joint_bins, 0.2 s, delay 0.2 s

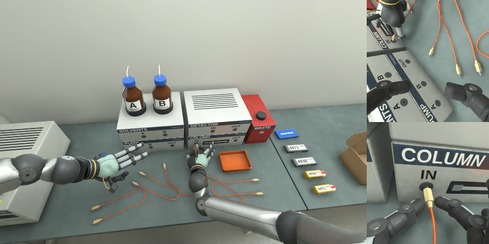R joints 19 18 -73 75 58 -35 114, 606 -122 46, 91 -14 -39, -6 -97 21, 11, tips 0 -12 142, 23 82 144, 0 16 147, -23 81 144. L joints 70 70 -104 123 -22 -9 65, 460 162 181, 34 -59 -73, -37 63 -68, 39, tips 0 30 129, 23 -100 131, 0 -28 131, -23 -101 131. Torso joints 854. Base. Camera 134 -5 798, 66 -6 -75, -10 -100 0

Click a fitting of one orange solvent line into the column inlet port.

128 128 128 129 129 128 127 30 128 125 130 128 140 120 128 128 128 128 141 120 128 128 128 128 128 128 128 80 128 128 128 128 128 128 128 128 128 128 128 128 128 128 128 128
